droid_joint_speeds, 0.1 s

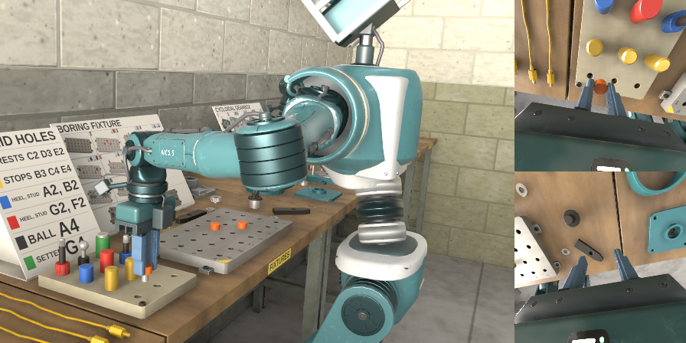R joints 95 84 -89 128 -86 94 -135, 330 -339 167, 0 0 -100, 0 -100 0, 50. L joints 105 104 -117 128 79 -82 25, 275 425 73, 0 0 -100, 0 -100 0, 23. Torso joints 431. Base. Camera -266 1133 431, 42 -89 -20, -90 -44 6

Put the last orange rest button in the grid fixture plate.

[0.00, 0.00, 0.00, 0.00, 0.00, 0.00, 0.00, 0.55, -0.18, -0.75, -0.04, 0.46, -0.02, 0.21, 1.17, 0.87, 0.000, 0.000, 0.000, 0.00]
